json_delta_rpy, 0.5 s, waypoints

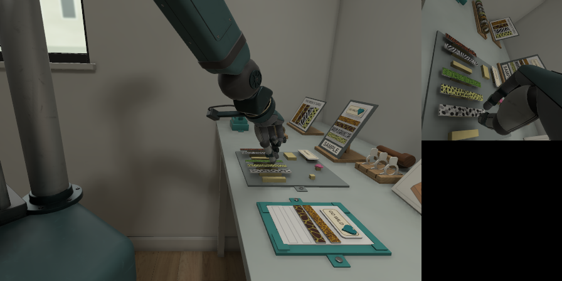R 158 577 913, 20 19 -96, -4 98 18, 1, tips 15 34 124, 17 57 127, 6 44 73. Base. Camera 361 48 1107, -58 77 -28, 80 61 2

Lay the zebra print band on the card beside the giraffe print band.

{"arm": {"position": {"x": -75.9, "y": 85.8, "z": -8.1}, "rotation": {"roll": -3.1, "pitch": -21.5, "yaw": 27.6}, "grip": 0.07, "thumb": {"thumb_x": 0.1, "thumb_y": -3.0, "thumb_z": 0.6}, "index": {"index_x": -1.2, "index_y": 4.9, "index_z": -1.3}, "middle": {"middle_x": -0.5, "middle_y": 0.2, "middle_z": 1.6}}}
